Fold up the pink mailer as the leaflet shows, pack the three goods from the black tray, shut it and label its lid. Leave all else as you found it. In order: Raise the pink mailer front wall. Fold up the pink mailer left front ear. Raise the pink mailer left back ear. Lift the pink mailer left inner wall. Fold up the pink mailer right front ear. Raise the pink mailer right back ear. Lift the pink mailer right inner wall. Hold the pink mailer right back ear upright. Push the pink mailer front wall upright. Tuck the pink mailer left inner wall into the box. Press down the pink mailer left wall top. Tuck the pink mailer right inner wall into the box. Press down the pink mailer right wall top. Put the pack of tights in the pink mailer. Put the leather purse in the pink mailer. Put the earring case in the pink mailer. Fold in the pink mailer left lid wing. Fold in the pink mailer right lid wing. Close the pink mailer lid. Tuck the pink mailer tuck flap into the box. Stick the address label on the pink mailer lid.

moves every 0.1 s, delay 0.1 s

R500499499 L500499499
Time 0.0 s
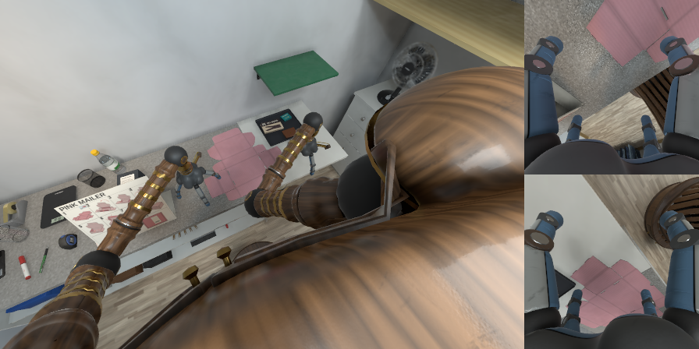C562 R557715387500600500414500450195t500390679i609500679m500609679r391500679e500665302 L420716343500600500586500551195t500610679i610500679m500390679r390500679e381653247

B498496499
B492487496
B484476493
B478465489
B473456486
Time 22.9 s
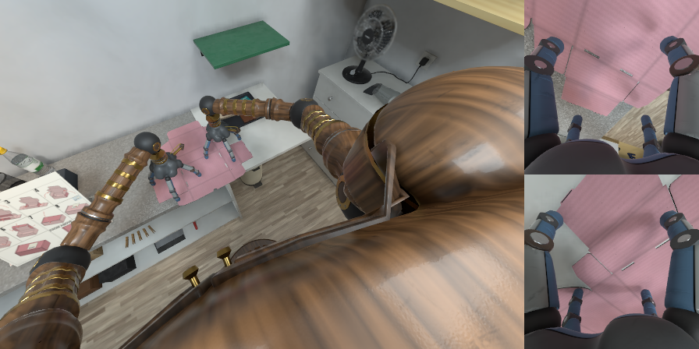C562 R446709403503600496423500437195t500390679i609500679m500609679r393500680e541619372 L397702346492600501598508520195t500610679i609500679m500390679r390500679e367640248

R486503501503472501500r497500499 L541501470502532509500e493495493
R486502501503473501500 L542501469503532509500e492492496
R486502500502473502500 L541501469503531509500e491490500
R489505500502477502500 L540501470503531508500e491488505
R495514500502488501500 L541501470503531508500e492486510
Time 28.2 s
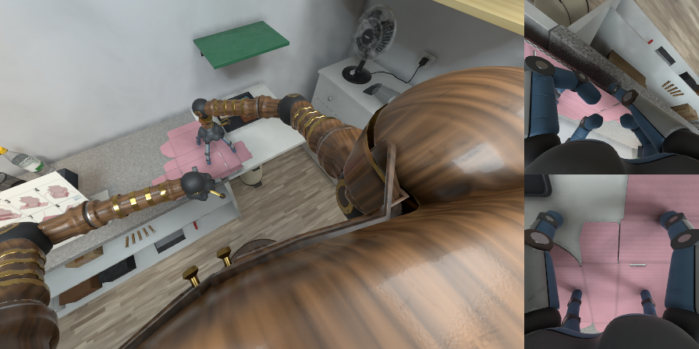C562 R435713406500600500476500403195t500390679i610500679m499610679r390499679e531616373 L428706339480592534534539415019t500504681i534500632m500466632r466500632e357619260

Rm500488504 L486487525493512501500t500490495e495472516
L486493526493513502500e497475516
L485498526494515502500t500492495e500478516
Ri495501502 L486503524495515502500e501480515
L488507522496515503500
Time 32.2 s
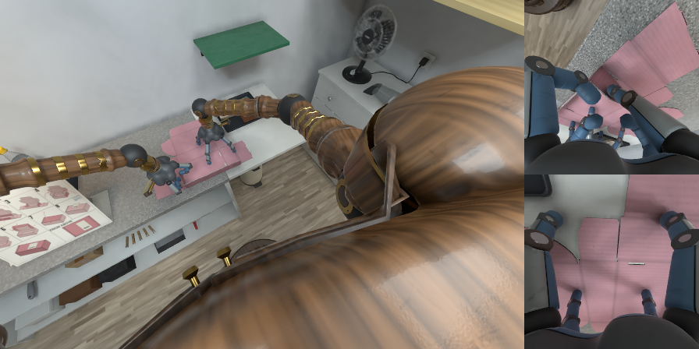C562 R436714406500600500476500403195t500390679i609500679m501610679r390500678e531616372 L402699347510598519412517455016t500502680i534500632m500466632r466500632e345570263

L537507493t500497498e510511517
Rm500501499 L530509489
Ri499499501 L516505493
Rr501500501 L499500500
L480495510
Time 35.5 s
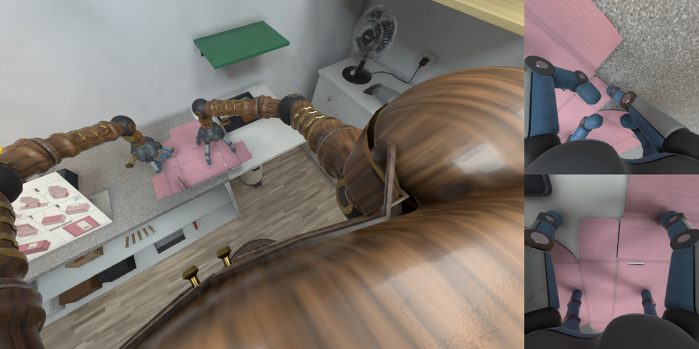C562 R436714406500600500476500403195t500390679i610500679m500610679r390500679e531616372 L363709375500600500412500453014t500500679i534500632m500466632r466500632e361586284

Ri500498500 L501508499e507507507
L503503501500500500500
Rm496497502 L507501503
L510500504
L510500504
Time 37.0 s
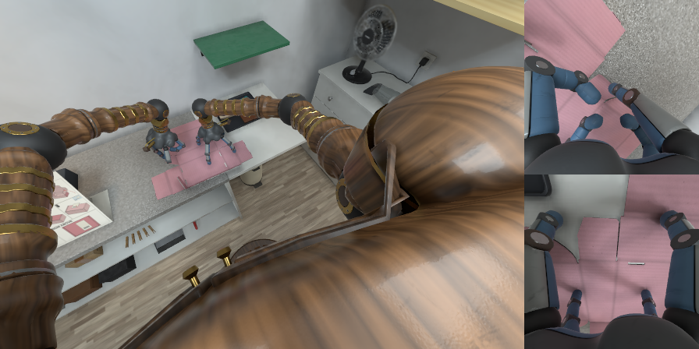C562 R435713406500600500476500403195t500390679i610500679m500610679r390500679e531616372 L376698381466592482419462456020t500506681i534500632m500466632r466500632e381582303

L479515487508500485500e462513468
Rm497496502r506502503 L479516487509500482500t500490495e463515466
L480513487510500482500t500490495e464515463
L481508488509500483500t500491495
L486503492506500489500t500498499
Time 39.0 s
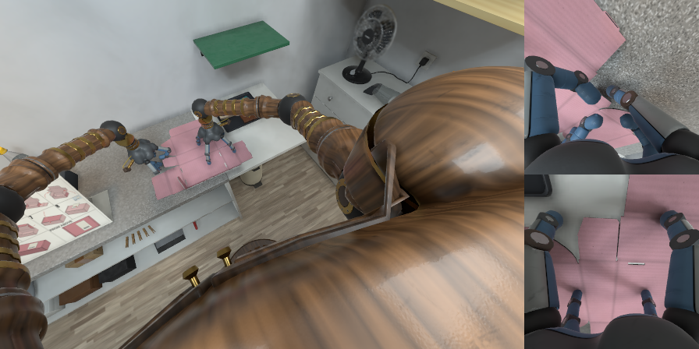C562 R436713406500600500476500403195t500390679i610500679m500610679r390500679e532616373 L363712374519598510414521453014t500500679i534500632m500466632r466500632e356601271

L509504505509500486500
L509501504506500491500
L507497502502500498500
Rr505502502 L509486503497500506500
Ri499499500 L514476506494500511500e501469521
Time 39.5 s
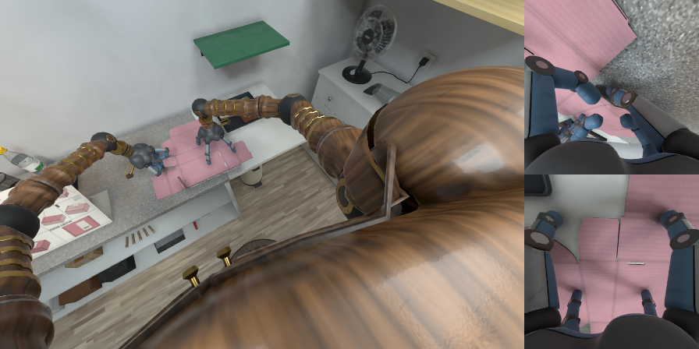C562 R436713406500600500476500403195t500390679i610500679m500610679r390500679e532616373 L367713376535592519419540456014t500500679i534500632m500466632r466500632e356607267

L521473511492500515500
L527476515491500516500
L533483517493500513500
Ri498499501r505503503 L535492518495500510500e529487539
L534502518495500508500e535497539
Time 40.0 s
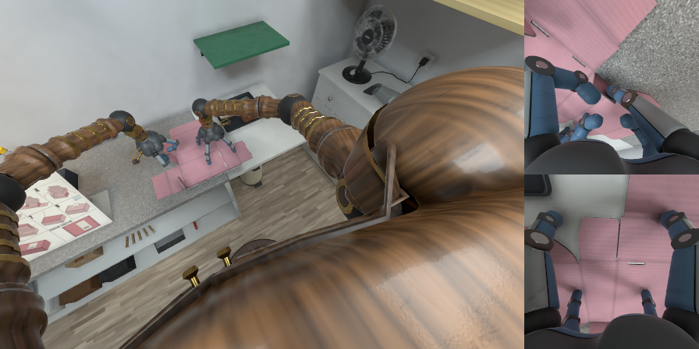C562 R436713406500600500476500403195t500390679i610500678m500610679r390500679e531616372 L377702382512599507413514453015t500501679i534500632m500466632r466500632e360590281

L532511517496500506500e537507536
Rr505503502 L528522514497500505500e537516529
Rr505503501 L522527510498500504500t500498499e534520523
L513518505
L502504500
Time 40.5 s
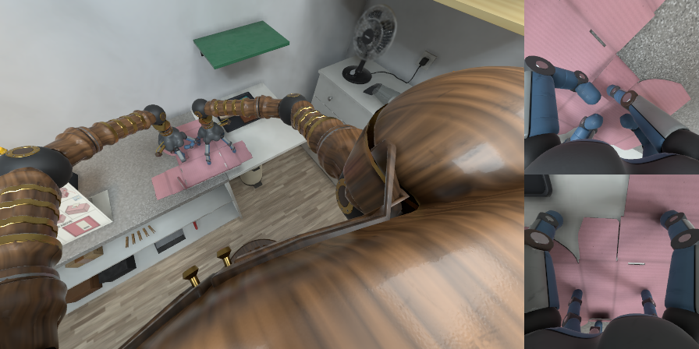C562 R435713406500600500476500403195t500390679i610500679m500610679r390500680e531616372 L393710390501600499412500452015t500500679i534500632m500466632r466500632e377593297

L491488494
L482475489
Ri498499501 L474474485t500501500
L469481482500500500500e480488486
Rm497494502r506502501 L466493481e483494485
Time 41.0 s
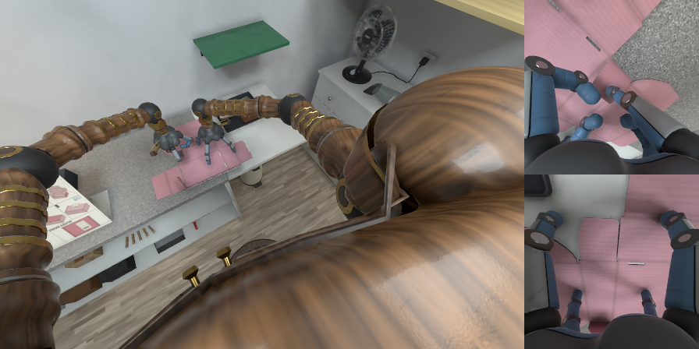C562 R435713406500600500476500403195t500390679i610500679m500610679r390500679e531616372 L387703387500600500412500452013t500499678i534500632m500466632r466500632e370588293

L465501480e484501483
Rm497494503r506502502 L468503469e478501476
L472500460e473495469
L477500454e472494464
L481502452e475495465
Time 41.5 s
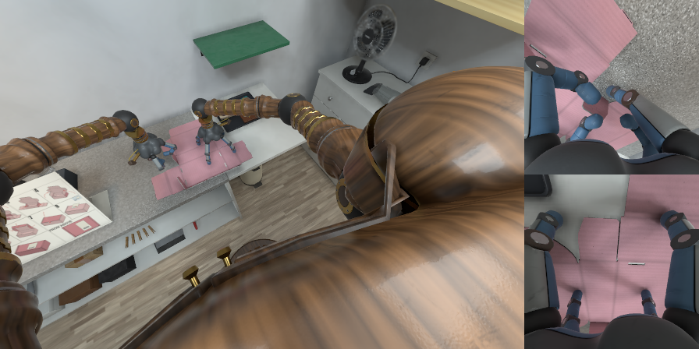C562 R436713405500600500476500403195t500390679i610500679m500610679r390500678e532616372 L369702372500600500412500452014t500500678i534500632m500466632r466500632e357584279

Rm497494502r506501502 L484505450e478496466
L487507451e480497465
Ri497499501 L489511452e483500466
L492514457e487504470
Ri497500501r506502503 L495510473e494504485
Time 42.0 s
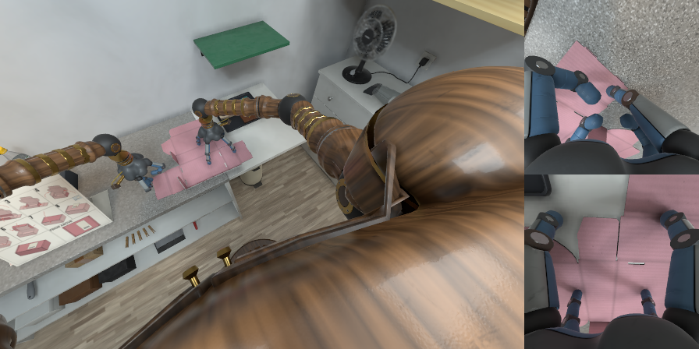C562 R436713406500600500476500403195t500390679i610499679m500609679r390500678e532616373 L361705346500600501412500452014t500500678i534500632m500466632r466500632e343580258

Rm497495501 Le500504499
hold
hold
hold
Ri497500502
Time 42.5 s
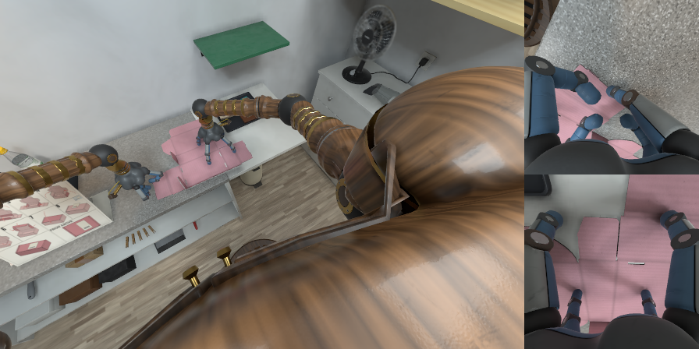C562 R436714406500600500476500403195t500390679i610500679m500610679r391500679e531616373 L359708339500600500412500452014t500500678i534500632m500466632r466500632e341581253

hold
Rr505503502
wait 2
Ri497500501r505503501 L502507502
L503515503500501500500
Rm497494503 L503513502
L503507501
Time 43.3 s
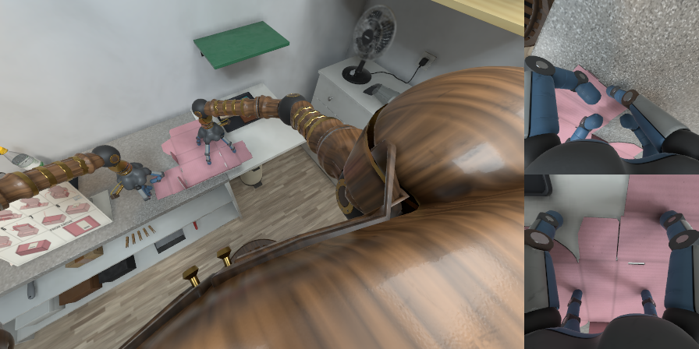C562 R436714406500600500476500403195t500390679i610500679m500610678r390500679e531616373 L360713340500600500412500453014t500500678i534500632m500466632r466500632e343584255

Ri497500501 L506502502
Rr505502502 L509500503
L510500504
Ri497499500 L511499505
Rr505502502 L510493505499500503500t500499500e505495513
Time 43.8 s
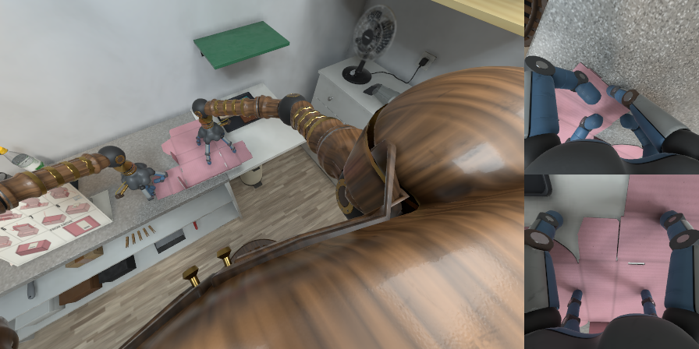C562 R436714406500600500476500403195t500390679i610500679m500610679r390500679e531616373 L362713341500600500412500453015t500501679i534500632m500466632r466500632e343585256

L509487504497500505500t500497499e507486520
Ri497500501 L510483505495500509500t500494498
L512481506494500512500t500491496
Ri497500502 L514482507493500513500t500492496
Rm497495502 L515484508493500512500t500491495
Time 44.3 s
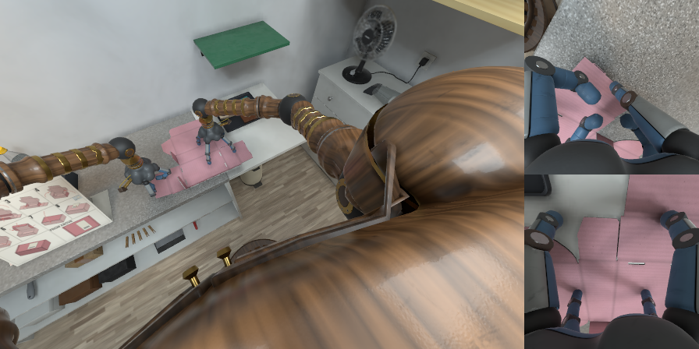C562 R436713406500600500476500403195t500390679i610500678m500610679r390500679e532616373 L366706343487599493413485453022t500508683i534500632m500466632r466500632e348577266

L516486509493501512500t500490495
Rm497495501 L517488509494501512500t500487493
L518491509494500511500t500485492e528496535
L514494507495500509500t500484491
L503501501501500499500t500483490
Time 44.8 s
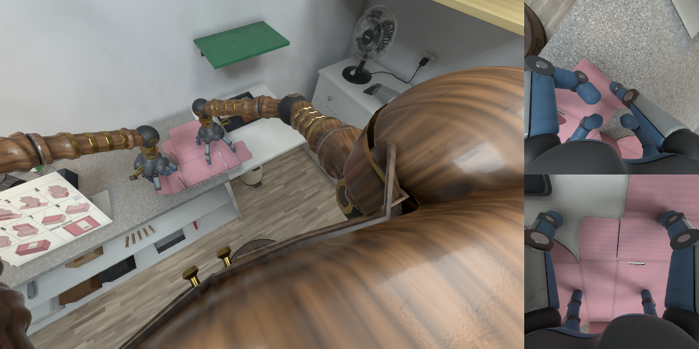C562 R436713406500600500476500403195t500390679i610500679m500610679r390500679e532616373 L371699346465592481420460456021t500507682i534500632m500466632r466500632e360572285

Rr504502502 L489508493506500488500t500483490
L481514489509501483500t500482489
L481516488510501482500t500483490
L481513489510500482500t500484490e471514450
Rm498494502 L482508489509500483500e476513453
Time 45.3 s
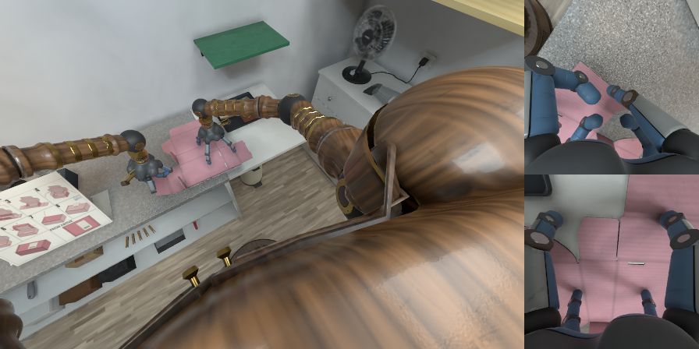C562 R436713406500600500476500403195t500390679i610500679m500610678r390500679e532616373 L365703343480597489414477454013t500499678i534500632m500466632r466500632e350574271

L489503493506500490500t500492494
Rm498494503 Lt500501501
L501499500t500510507
Lt500512508
Ri497500501
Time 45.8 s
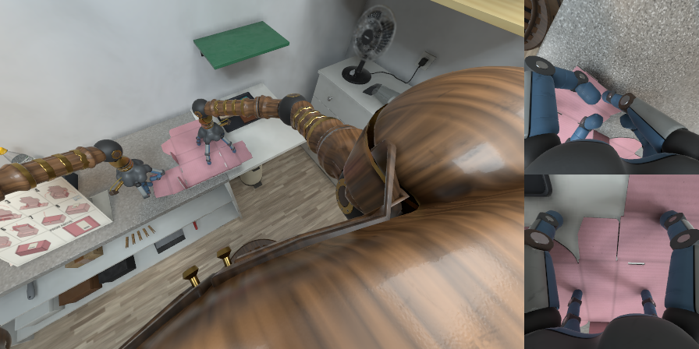C562 R436714406500600500476500403195t500390679i610500679m500610679r390500679e531616373 L361706340495600497412494453005t500491673i534500632m500466632r466500632e343577257

Lt500504502
L499503499502500496500
L497509498506500489500
L494513495508500485500
Rr504502501 L493515495509500484500
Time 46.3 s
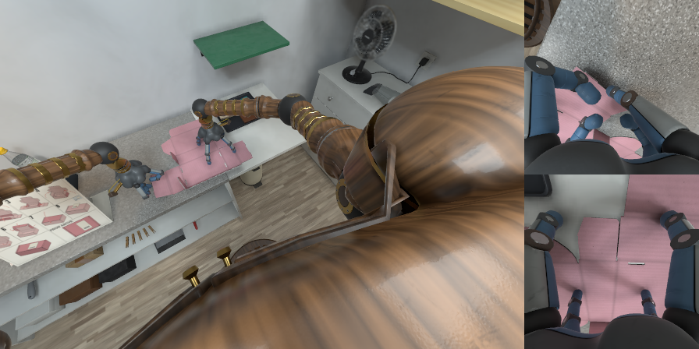C562 R435714406500600500476500403195t500390679i610500679m500610679r390500679e531616372 L360707340502600501412503453014t500500678i534500632m500466632r466500632e341581252

L495513497509500484500e497534468
L498510498509499484500e500534472
Rr504502501 L502507500509499484500
L505504502509500485500
L509501504507500489500
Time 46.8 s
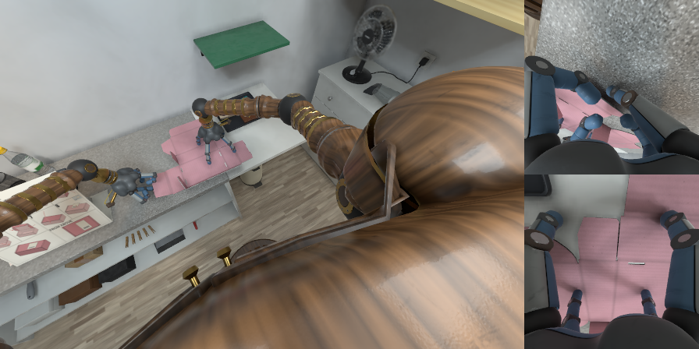C562 R436713406500600500476500403195t500390679i610500679m500610679r390500679e532616373 L359713339532593517418537456014t500500678i534500632m500466632r466500632e340599234

Rr504501502 L512498506504500494500
L515488508e501498506
L516476508e497487507
L518467509499500502500e494476510
Rm498495502 L523463512497500505500e494467518
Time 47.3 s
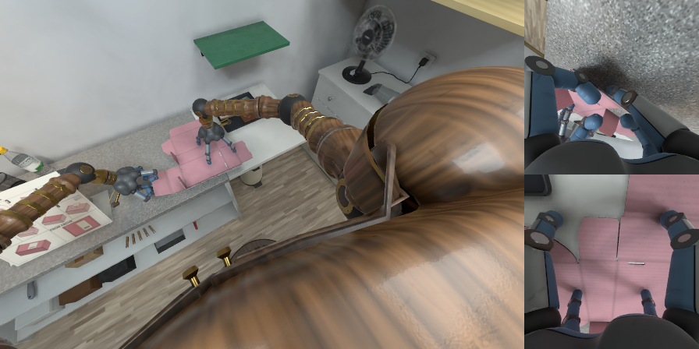C562 R436714406500600500476500403195t500390679i610500679m500610679r390500679e532616373 L366709343542588523423548459014t500500679i534500632m500466632r466500632e341603231

L529464515496500507500e497464529
Ri496501502m498495501r504502501 L534468518495500508500e501465534
L538475520496500506500e506474539
L542482522498500504500e509483537
L544491523499500502500e512493536
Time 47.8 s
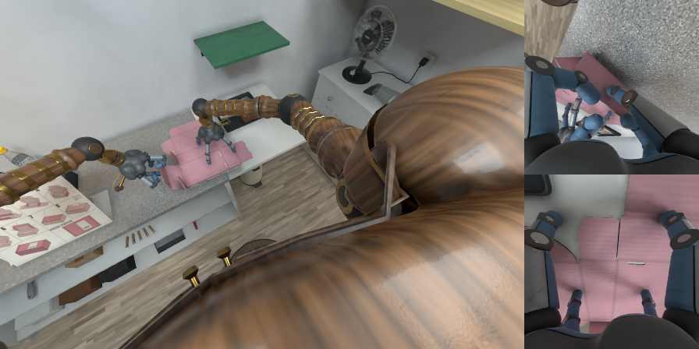C562 R436713406500600500476500403195t500390679i610500679m500610679r390500679e531616373 L381691351531593517418536456015t500501679i534500632m500466632r466500632e339584245

L546501524e515504536
L527503514499500501500e511503525
L492499495498500503500e501494504
Rm498494503 L465498481497500506500t500501501e494487490
L455504475496500508500e494489489
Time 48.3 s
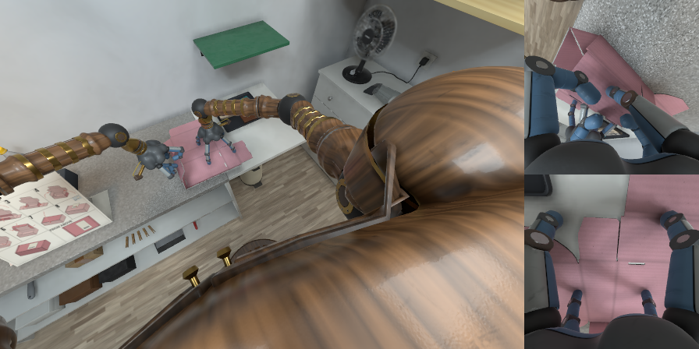C562 R435714405500600500476500403195t500390679i610501679m500610678r390500678e531616372 L394689358527595515416531455013t500499678i534500632m500466632r466500632e343579257

Rr504501502 L459506477495496508500t500501501e496491492
L469501483495489505500e496489491
L476496486496484504500
Ri497500501m499494502 L480492488496482504500t500499499
L485489491496482503500
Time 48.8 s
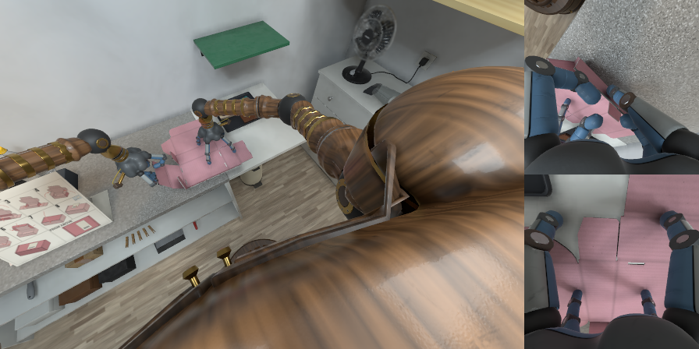C562 R436713406500600500476500403195t500390679i610500679m500610679r390500679e531616373 L373689347513599510423517438015t500501679i534500632m500466632r466500632e340570250

L490486494496483503500
L497483498496483503500e503483508
L503479501496483503500e505480512
Ri497501501 L507476503496483503500e507481516
L509474505496482503500e508482517
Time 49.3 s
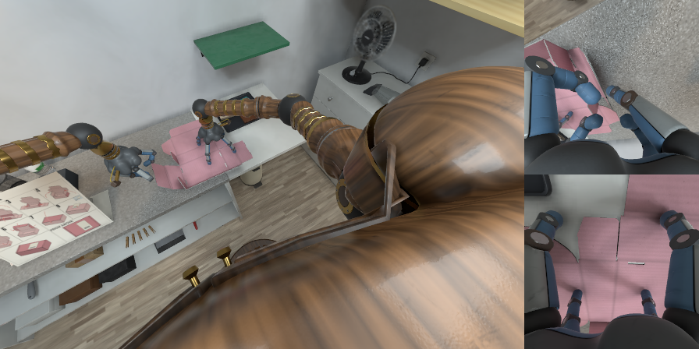C562 R436714406500600500476500403195t500390679i610500679m500610679r391500679e532616373 L369681345506600507445509417014t500500678i534500632m500466632r466500632e340563251

Rm499495502 L511473506496482503500e509482518
L512474505496483503500e510482518
L509479504496487502500e509487516
L504490502
L501498500500499500500
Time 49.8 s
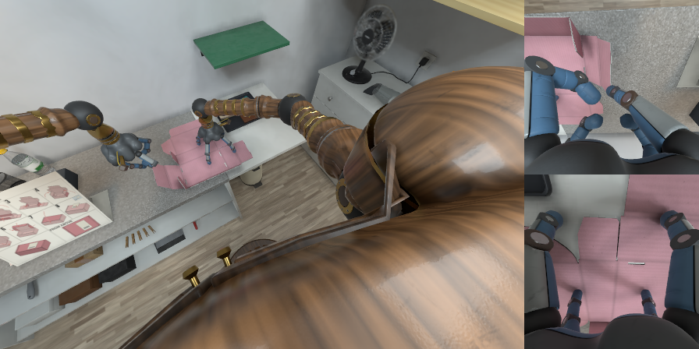C562 R436713406500600500476500403195t500390679i610500679m500610679r390500679e531616373 L374668347500600500474500404014t500500678i534500632m500466632r466500632e344551258

hold
hold
L501500500t500506503i501500505m500499505r499500505
Lt500533511i511500525m500488525r488500525
Lt500572511i540500544m500460544r460500544
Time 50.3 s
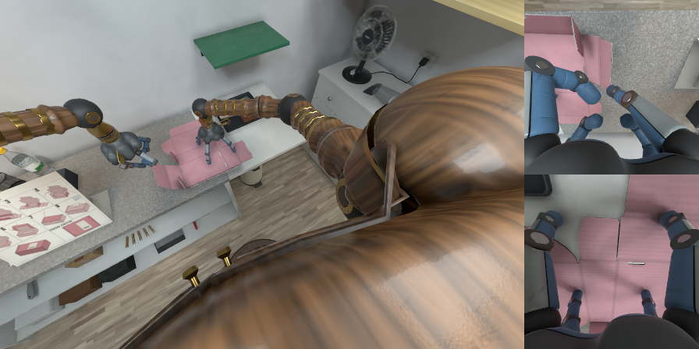C562 R436713406500600500476500403195t500390679i610500679m500610679r390500679e531616373 L374667347500600500475500403018t500504680i535500636m500465636r465500636e344551258

Lt500585501i559500539m500441539r440500539
Lt500575489i557500520m500443520r443500520
Lm500466504r466500504
Li519500498m500481498r481500498
Lm500491499r491500499
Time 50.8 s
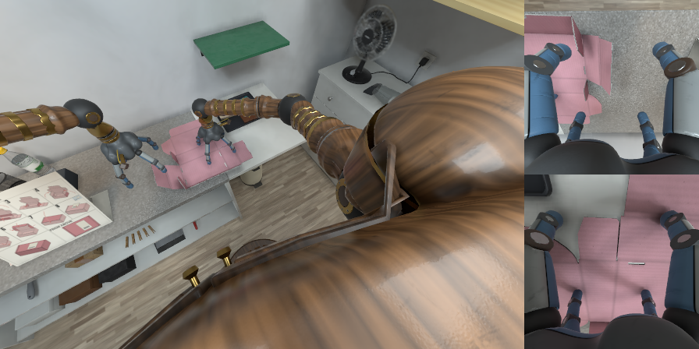C562 R436713406500600500476500403195t500390679i610500679m500610679r390500679e532616373 L374667347500600500475500403185t500605681i600500680m500399680r399500680e344551258

hold
Lt500497500i499500500m500502500r502500500
R501504498502500499500 L507501504t500484500i492500500m500509500r509500500
R501497499501500500500 L515503508t500486500i488500500m500512500r512500500
R501488499501500500500i496500501 L519504510i489500500m500511500r511500500
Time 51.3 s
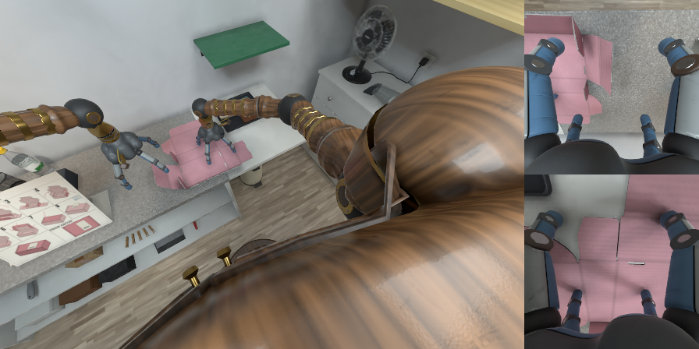C562 R436713406500600500476500403195t500390679i610500679m500609679r391500679e532616373 L376668349500600500475500403182t500599679i603500679m500397679r397500679e345552260

R501479499i498500500m500498500r501500500 L519504510t500496500i489500500m500511500r511500500e509505519
R502467499500505501500i502500499m501503499r498499499 L520503509t500497500i489500500m500511500r511500500
R503458498499512502500m501505498r497499499 L520503509t500496500i489500500m500511500r511500500
R507460493499515503500e516489506 L520503509t500494500i489500500m500511500r511500500
R512469486498515504500e523495504 L519504510500500500500t500492500i489500500m500511500r511500500
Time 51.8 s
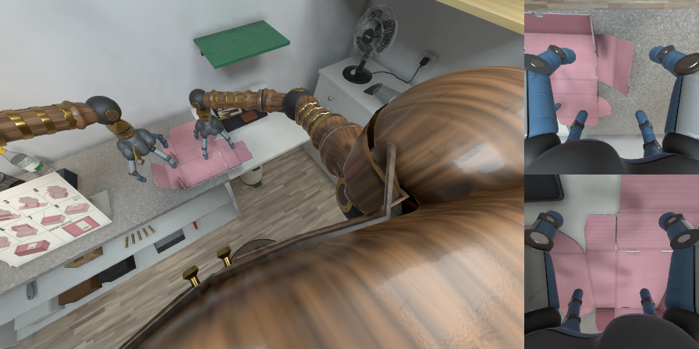C562 R436699405498600500468499405195t500390679i608500679m500608680r392500679e537612375 L385670353500600500475500403158t500592679i587500679m500413679r413500679e349553266

R520481479498516504500e531506499 L518505510t500492500i489500500m500511500r511500500
R527492471498516504500e537515494 L519505510t500492500i488500500m500511500r511500500
R531499466498515504500e541519490 L519504510t500492500i488500500m500512500r512500500
R532502463498515504500e541521487 L519504509t500491500i488500500m500512500r512500500
R533503463498515503500 L518504509t500491500i488500500m500512500r512500500
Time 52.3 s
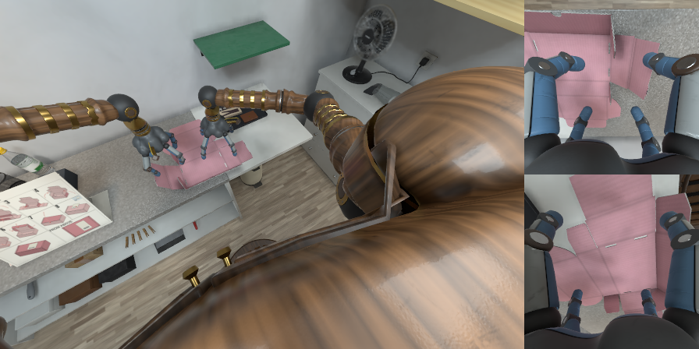C562 R447690393490599500442494419195t500390679i609500679m500610679r391500679e557616373 L395673359500600500475500403129t500579679i570500679m500430679r430500679e354556275

R532503463497514503500 L518504510t500491500i488500500m500512500r512500500
R531503463497514504500 L518504510t500489500i488500500m500512500r512500500e512507516
R532504463498515503500 L518504509t500488500i487500500m500513500r513500500e513507517
R532504462498515503500 L518504509t500488500i487500500m500513500r513500500e512508515
R531503463498514503500 L518504509t500487500i487500500m500513500r513500500e513509516
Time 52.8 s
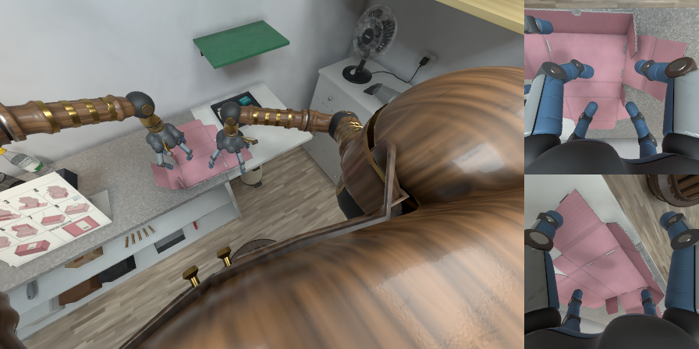C562 R466692371482598502420486441195t500390679i609500679m500610679r391500679e585631358 L406676366500600500475500403091t500561679i550500679m500450679r450500679e360560285

R520502475498509502500 L512502506t500487500i494500500m500506500r506500500
R507500490 L504500501t500487500i494500500m500506500r506500500
Lt500487500
Lt500495498i489500497m500511497r511500497
Lt500498499i499500499m500502499r502500499
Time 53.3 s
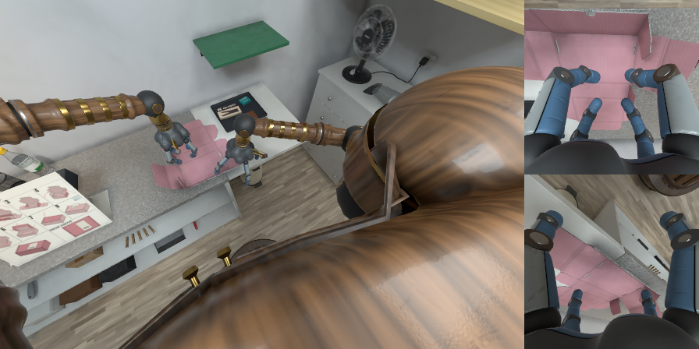C562 R472692363479598502415483451195t500390679i609500679m500610679r391500679e590634353 L409677369500600500475500403062t500542679i539500679m500461679r461500679e362561287

Lt500498500
R502499498
R502499498 L501498497m500498501r498500501
hold
hold
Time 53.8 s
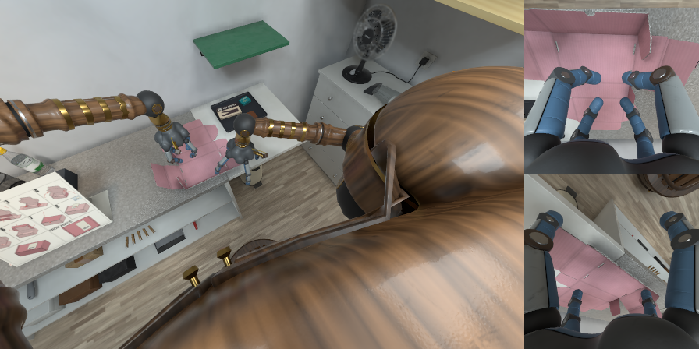C562 R473692363479598502415483451195t500390679i609500679m500610679r391500679e591634353 L410677368500600500475500403055t500538679i538500678m500463678r463500678e362561287

hold
Rt500504502i499500501m500498501r502500501
Rt500533511i488501506m500487506r509501504
R501499498t500572511i459502512m499459512r544502512
Rt500602495i436504511m499436511r559503511
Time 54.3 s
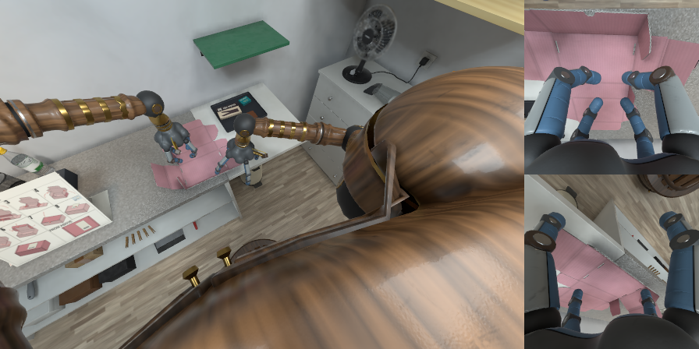C562 R473692363479598502415483451188t500399683i607501680m500607680r393500680e591634353 L410677368500600500475500403056t500538679i538500678m500462679r462500679e362561287

Rt500604470i438504505m499439505r558502506
Rt500567470i463503500m500462500r535501501
Rt500530481m500484499r516501499
Rt500506495i495500499m500495499
Rt500495504i493499493m500489492r508499493
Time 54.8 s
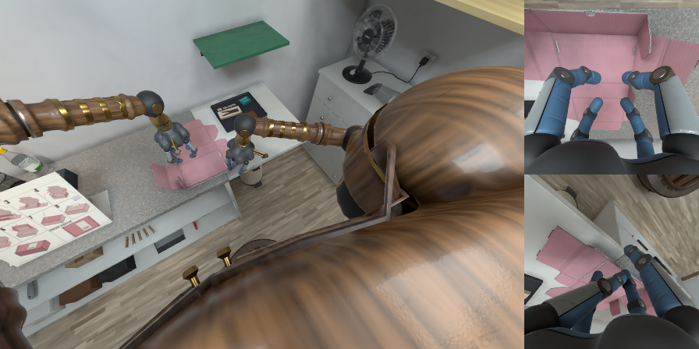C562 R473692363479598502415483451000t500526662i539505691m499539691r458503691e591634353 L410677368500600500475500403056t500538679i538500678m500462679r462500679e362561287

Rt500489508i490497477m500490476r511498475
Rt500478514i496495453m501493454r507497453
Rt500481512i502496453m501504454r497498451
Rt500482512i509498471m501498463r492499471
Rt500489506m500505482r496499486
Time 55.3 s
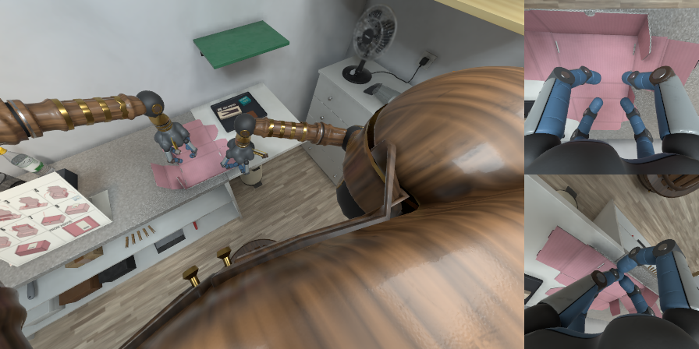C562 R473692363479598502415483451000t500510673i526501646m500529651r473501646e591634353 L410677368500600500475500403056t500538679i538500678m500462679r462500679e362561287

Rt500495503i506500497m500505494r496499496
Rt500496502i503500496m500503496r497500497
R499502499i502500496 L500507498
R499507499 L499527498
R499512499e498501500 L499544498500499500500e506530508
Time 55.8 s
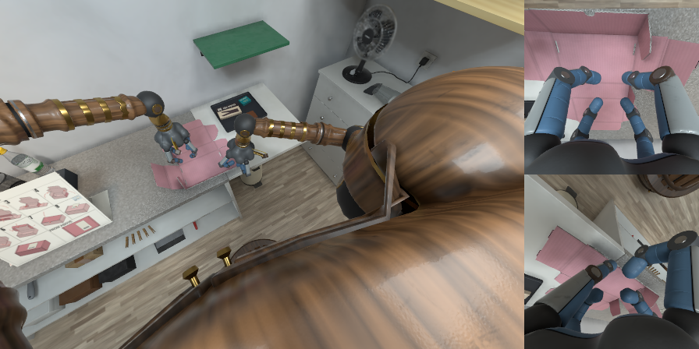C562 R473693363479598502415483451014t500500679i534500633m500534632r466500632e591634353 L410678368500600500475500403056t500538679i538500678m500462679r462500679e362561287

R499513499501501500500e498504498 L499550498e508533508
R499513499 L499550499e509534507
R499513499 L500550498e510535506
R499515499 L500544498e510532505
R500521498 L500534497e508526503
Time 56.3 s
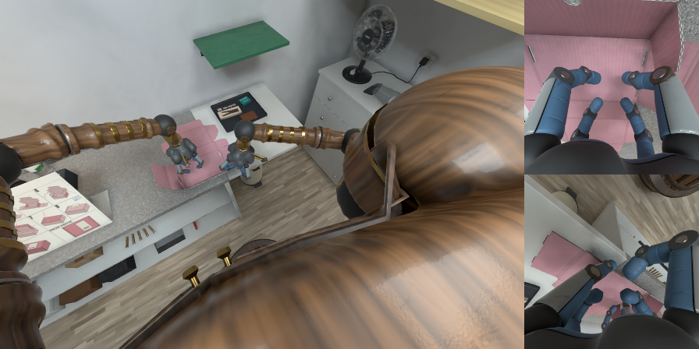C562 R472701363479598503414483451014t500500679i534500632m500534632r466500632e591636351 L410705368500600499475499403056t500538679i538500678m500462679r462500679e366579291

R498517504 L500522498e506517502
R493498519 L499510498
R486484529 Li500501501
R478481526 L499510498m499499501
R471484515
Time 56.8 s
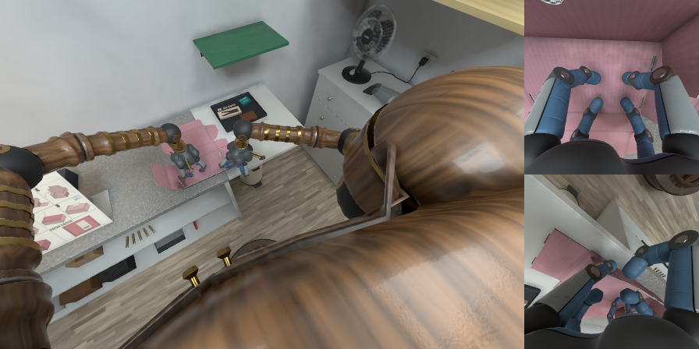C562 R469703371479598503414483451015t500500679i534500632m500534632r466500632e586636354 L409713369499600500475500403055t500538678i538499678m501463678r463501678e367585293

R467487501 Lm499498501r499498501
R467491489t500502499 Lt500499500i499500500m499501500r502498500
R470497477t500504498 Lt500496498i494500498m499505498r506499498
R476504470 Lt500493498i491500497m499509497r510499497
R484511466t500505498e486510495 Lt500492498i490500497m500510497r510499497
